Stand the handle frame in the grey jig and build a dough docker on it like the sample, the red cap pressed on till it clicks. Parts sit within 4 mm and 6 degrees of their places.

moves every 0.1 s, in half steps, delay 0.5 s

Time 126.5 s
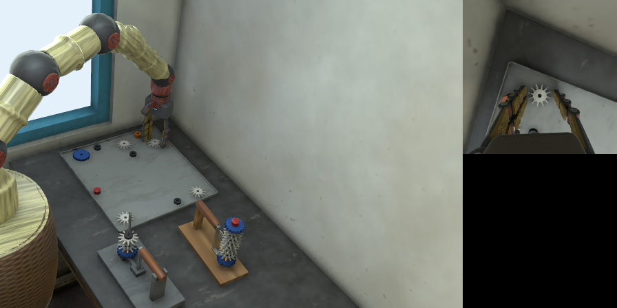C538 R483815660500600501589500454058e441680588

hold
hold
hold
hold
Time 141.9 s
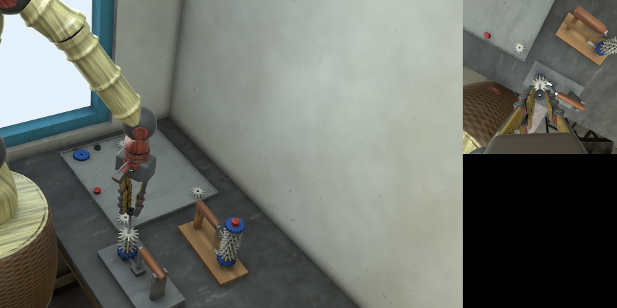C538 R480766518500600500594500465022e413617505

hold
hold
hold
R498498499
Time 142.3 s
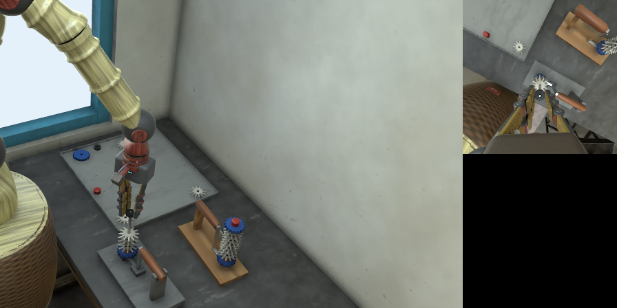C538 R480767518500600500594500465022e414617505

R498512499
R498538499
R498560499
R498568499
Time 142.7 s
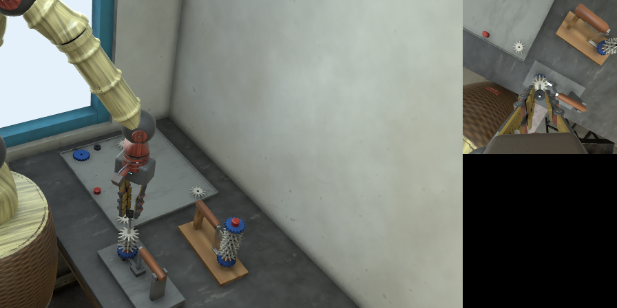C538 R480767518500600500594500465022e414618505

R498558499
R496540499
R496520499501500498510
hold
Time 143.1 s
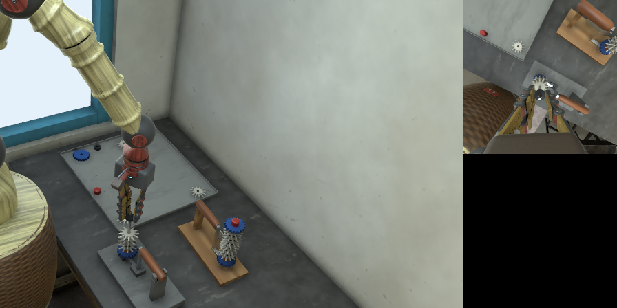C538 R480773518500600500594500465022e418619506

hold
hold
hold
R498498499
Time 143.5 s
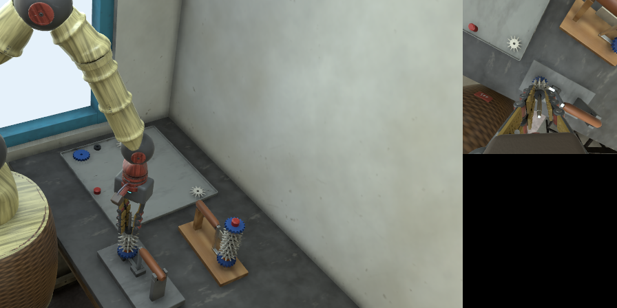C538 R480784518500600500594500465022e428624508

hold
hold
hold
hold
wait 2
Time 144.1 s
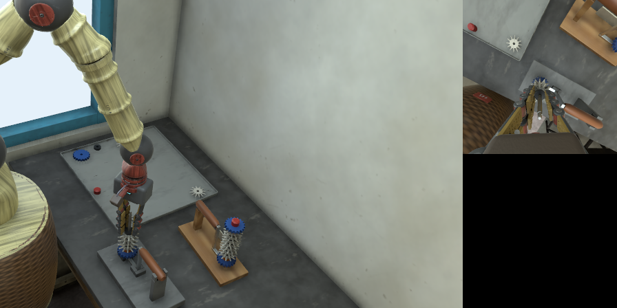C538 R480785518500600500594500465022e429625508

R500474503
R504456512
R514454539
R524470566500498500532
R537490580500490500500
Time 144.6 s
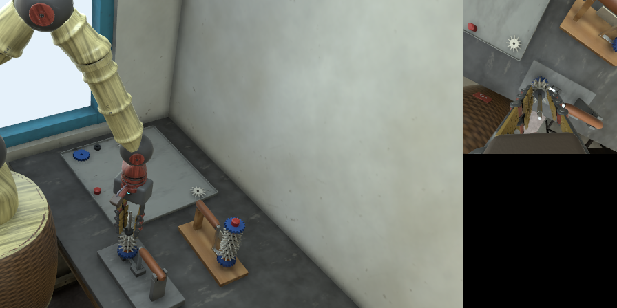C538 R480785518500600500594500465033e429625508

R540508579500480503500
R545522578502472501500
R548528581503468500500
R549530583503466500500
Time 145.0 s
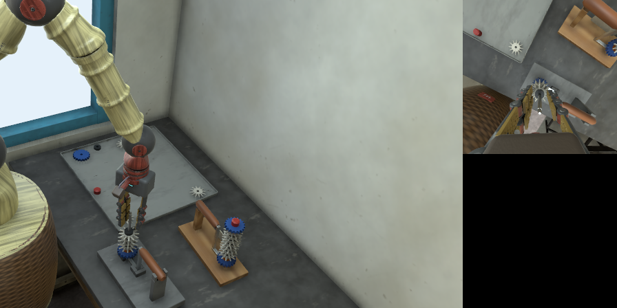C538 R481778521500600500594500465033e424622509

R549530586501464498500
R551532587501464498500
R552532586503466500500
R552532586503466500500
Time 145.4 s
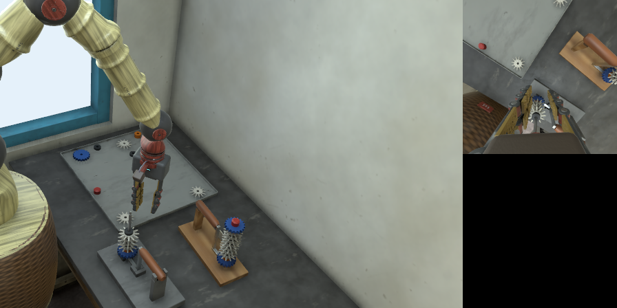C538 R490779538499600499597500477040e432626517

R553532584503466500500
R550532585503464500500
R550532585504464498500
R552530586502466497500
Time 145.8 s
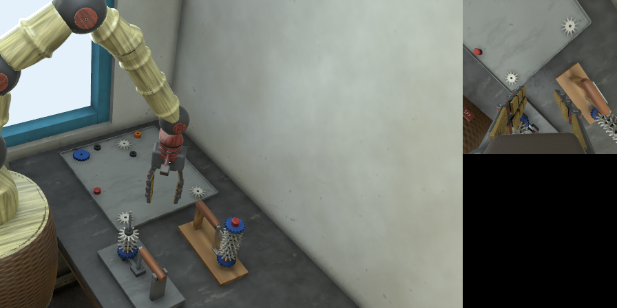C538 R499785554500600499600500498065e443634528

R552530583501468498500
R548528578503474500500
R542528569503482500500
R533530550
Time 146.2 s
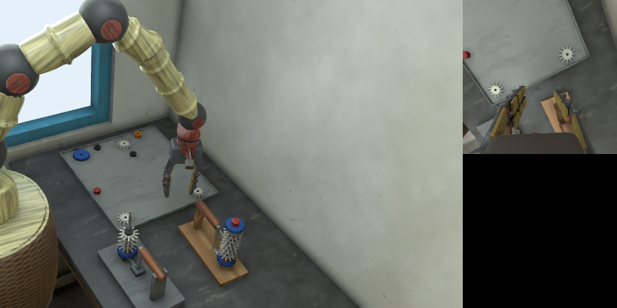C538 R512793575499600499597501526065e453645539

R521532532
R510520514
R503504502
hold
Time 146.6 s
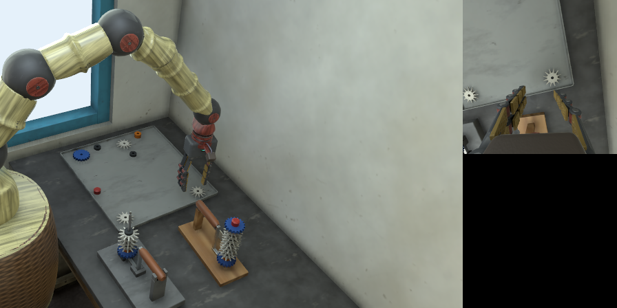C538 R522800593499600499588501547065e460657550

hold
hold
hold
R497514498500498500500
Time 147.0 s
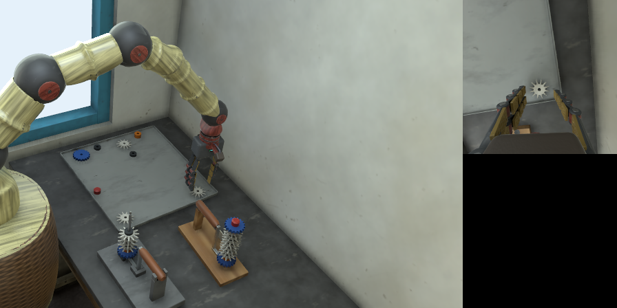C538 R527806601499600499587501550065e464666555

R495528497
R493538495500498500500
R498530496
R498524496
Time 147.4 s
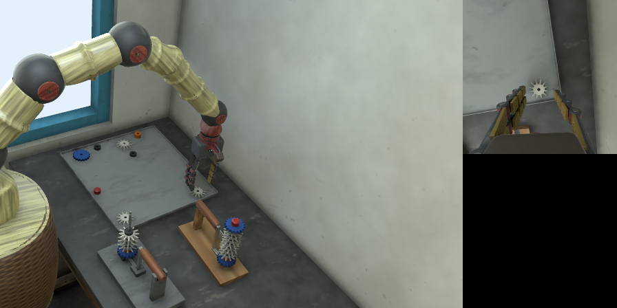C538 R527806601500600500587500550065e464666555

R498516496
hold
hold
hold
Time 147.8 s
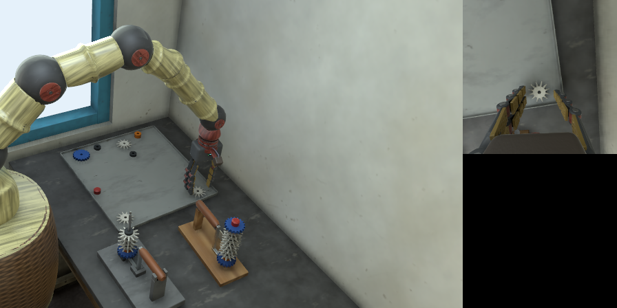C538 R527811601499600500586501551065e466669556

R500500497500500500460
R500500497500500500460
R500500497500500500460
hold
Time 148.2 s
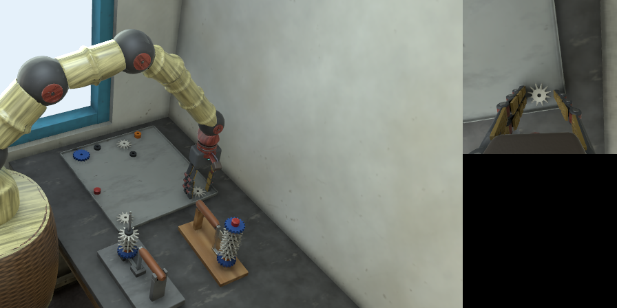C538 R527816601500600500586500551065e467671557

hold
R497500498499500502460
R495500497499500502460
R495500497499500502490
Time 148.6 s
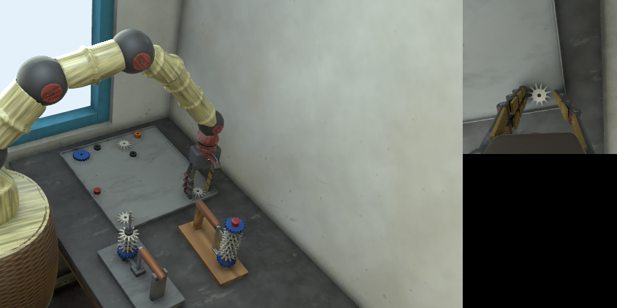C538 R527816601500600500586500551065e466671557

R496502495499500502490
R498502496499500502490
Re511506508
hold
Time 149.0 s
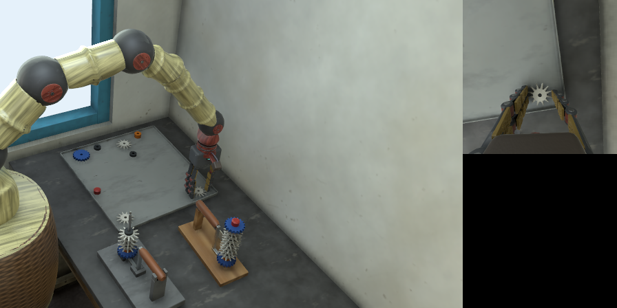C538 R527815601501600500586499551054e466671557

hold
hold
hold
hold
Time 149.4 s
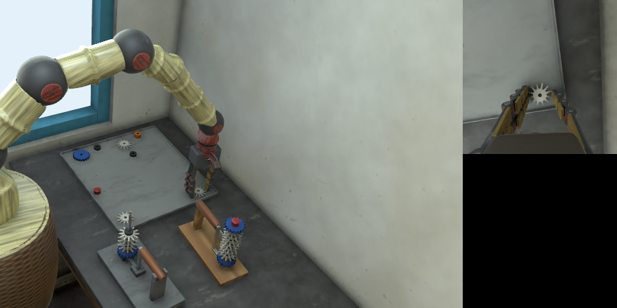C538 R527815601500600500586500551053e466671557

R494474491
R488446482
R477428459
R458430434500504500500
R450438421500514500500
R452442419499526502500
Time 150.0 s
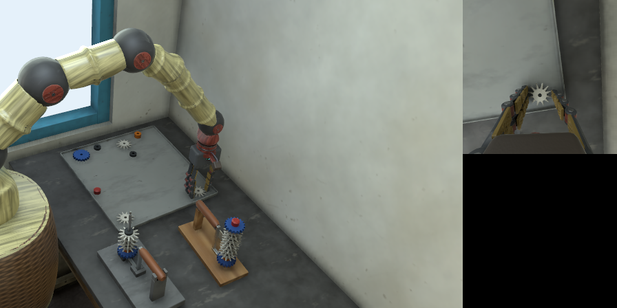C538 R527815601500600500586500551053e467671557

R452448419499532502500
R450446418499532502500
R448444414499530502500
R448440414499530502500
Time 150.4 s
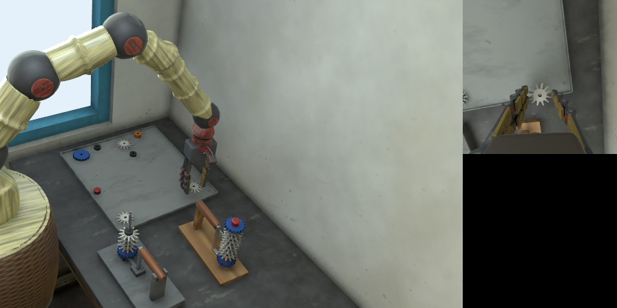C538 R521802592501600500587499549053e461658551

R448442414499532502500
R448444414499532502500
R448444414499530502500
R450442415499530502500
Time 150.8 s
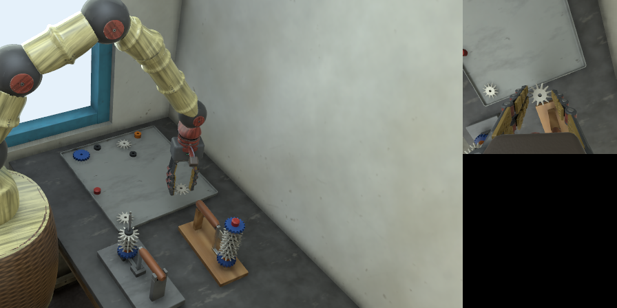C538 R510792575501600501596499529053e452644540

R450444418498528503500
R452446422496524502500
R452446419497514500500
R452446419
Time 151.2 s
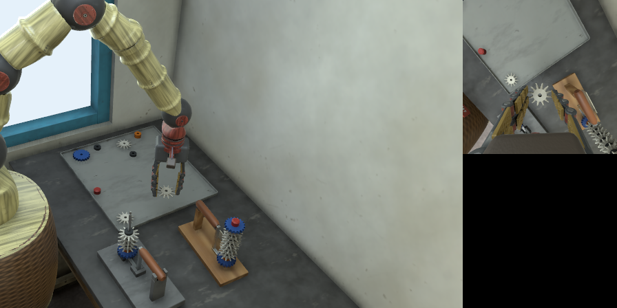C538 R501782559501600501599499510053e441631527

R456452430499502502500
R468462448
R485478472e484488491
R495492489
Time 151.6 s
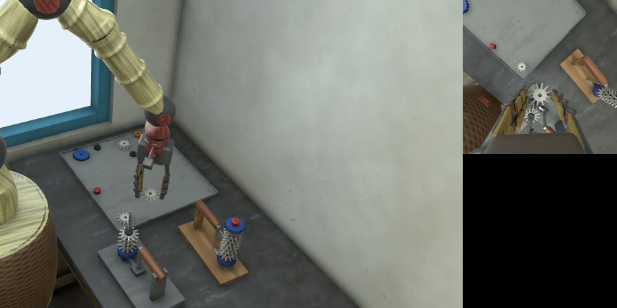C538 R489769541500600501599500489053e426622516

R501498498
hold
hold
hold
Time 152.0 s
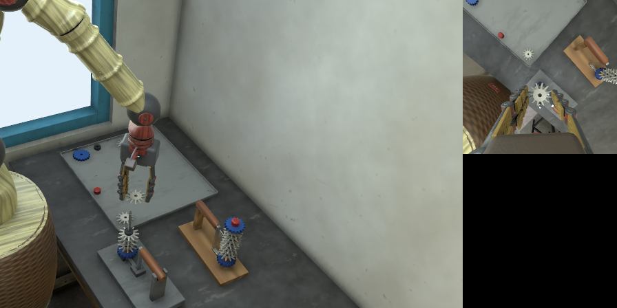C538 R481761528500600501599500488053e412616507

hold
hold
hold
R496498478e489510492
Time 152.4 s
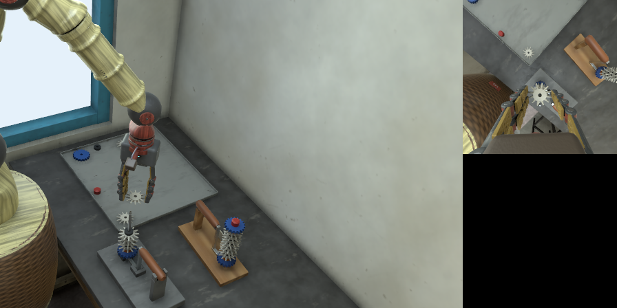C538 R481761527500600500599500488053e412616507

R493498458
R490502451
R494504459
R496518475
